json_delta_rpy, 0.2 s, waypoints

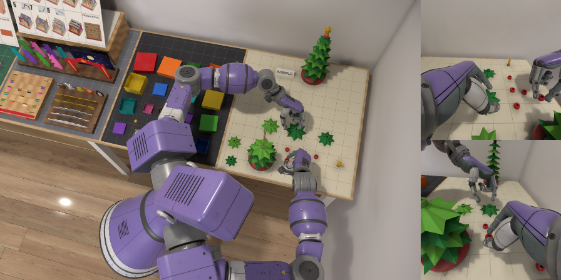R 490 131 51, -29 34 -89, 76 65 0, 5, tips 15 31 125, 16 58 127, 7 43 70, -10 40 62. L 547 251 64, -15 -56 -81, -97 26 0, 22, tips 15 -21 124, 15 -73 125, 6 -43 73, -10 -40 66. Base. Camera 191 -259 1437, 2 37 -93, 96 -25 -8

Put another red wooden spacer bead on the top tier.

{"right": {"position": {"x": -7.5, "y": -2.1, "z": 51.3}, "rotation": {"roll": 0.1, "pitch": 0.2, "yaw": -0.4}, "grip": 0.00, "thumb": {"thumb_x": 0.8, "thumb_y": 6.2, "thumb_z": -1.2}, "index": {"index_x": 0.8, "index_y": -6.5, "index_z": -1.7}, "middle": {"middle_x": 0.0, "middle_y": -0.1, "middle_z": -0.1}, "ring": {"ring_x": 0.0, "ring_y": 0.0, "ring_z": -0.1}}, "left": {"position": {"x": 19.5, "y": 2.5, "z": -18.6}, "rotation": {"roll": 0.6, "pitch": -0.4, "yaw": 0.3}, "thumb": {"thumb_x": 0.1, "thumb_y": 0.0, "thumb_z": 0.0}, "index": {"index_x": -0.1, "index_y": 0.4, "index_z": -0.1}, "middle": {"middle_x": 0.0, "middle_y": -0.1, "middle_z": 0.2}, "ring": {"ring_x": 0.0, "ring_y": 0.0, "ring_z": 0.2}}, "base": {"forward": -0.1, "left": -0.1, "turn_left": 0.0}}
